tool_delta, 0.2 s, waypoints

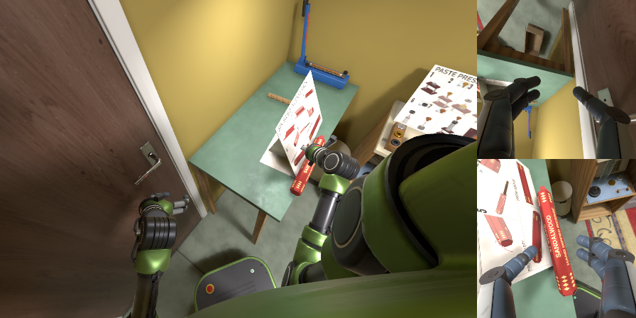R 313 678 442, 33 83 45, 75 6 -66, 59, tips 0 -39 145, 12 38 146, -12 38 146. L -222 668 266, 16 78 60, -95 -3 30, 50, tips 0 34 145, 12 -33 147, -12 -33 147. Base. Head -20 57. Camera 1660, 0 84 54, 100 0 0

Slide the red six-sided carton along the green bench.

R467479467486517492501t500499500i500499500m500500500 L500500500i500500500m500500500 B500500500 E499500
